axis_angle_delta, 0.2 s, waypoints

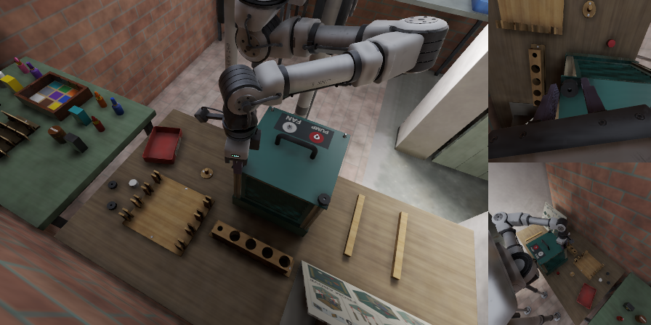R 549 96 251, 0 0 -100, -95 -32 0, 38. Base. Camera 842 236 748, -50 -22 -84, -44 90 3

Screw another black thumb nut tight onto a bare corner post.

rotation: 0.00 0.00 1.00 31.0
base: 0.0 0.0 0.0
